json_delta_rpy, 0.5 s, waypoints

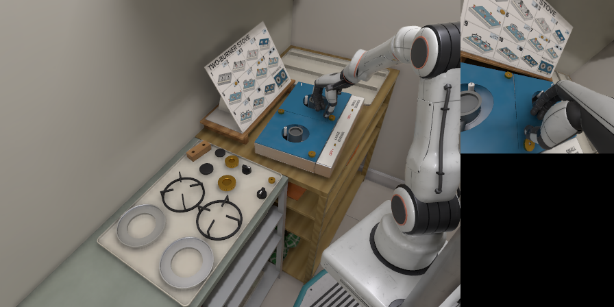R 603 -270 93, -1 0 -100, 98 -20 -1, 28, tips 29 41 177, 34 91 178, 9 90 177, -14 57 94, -31 56 84. Base. Camera -77 595 942, 60 -36 -71, -58 -81 -8

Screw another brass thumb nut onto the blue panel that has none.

{"arm": {"position": {"x": -44.1, "y": -13.0, "z": 0.6}, "rotation": {"roll": -0.2, "pitch": -0.5, "yaw": 0.2}, "thumb": {"thumb_x": -10.1, "thumb_y": -0.1, "thumb_z": -0.4}, "ring": {"ring_x": -0.3, "ring_y": 0.5, "ring_z": -0.2}, "little": {"little_x": 0.3, "little_y": -0.2, "little_z": -0.7}}, "base": {"forward": 0.0, "left": -0.2, "turn_left": 0.0}}
